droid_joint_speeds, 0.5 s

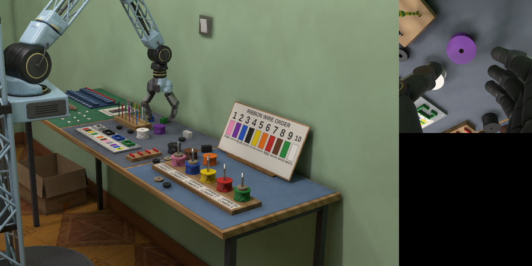R joints -22 42 -8 110 10 29 41, 661 163 86, 0 -1 -100, 83 -56 1, 71, tips 0 -48 176, 30 46 178, 0 46 178, -30 46 178. Torso joints 523. Base. Camera -384 -2140 821, 45 84 -31, 88 -47 1

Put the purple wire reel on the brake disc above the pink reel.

[-0.04, 0.07, 0.01, -0.04, 0.01, -0.03, 0.04, 0.54, 0.000, 0.000, 0.000, 0.000, 0.000, 0.000, 0.000, 0.000, 0.000, 0.000, 0.000, 0.000, 0.000, 0.000, 0.000, 0.000]
